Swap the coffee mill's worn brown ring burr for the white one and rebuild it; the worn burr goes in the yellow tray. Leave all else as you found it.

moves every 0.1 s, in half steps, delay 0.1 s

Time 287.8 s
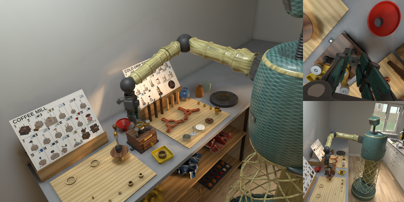C531 R451700529500600500542500591023e542615604

R502498498500604500500
R502498498500604500500e500498500
R502498498500604502500
R502498498500604502500e502498502
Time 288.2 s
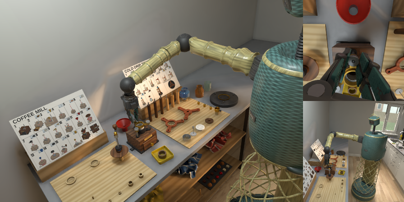C531 R451700529500600500593500536023e542615604

R502498498498604500500
R500498498498588500500
R500498498500548500500
hold
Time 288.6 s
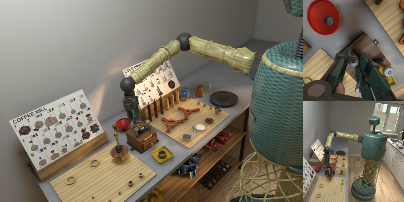C531 R452700529500600500595500469023e542613604

hold
R500498498500488502510e502504502
R500498498500472500508
R502498500500442500500e500510502
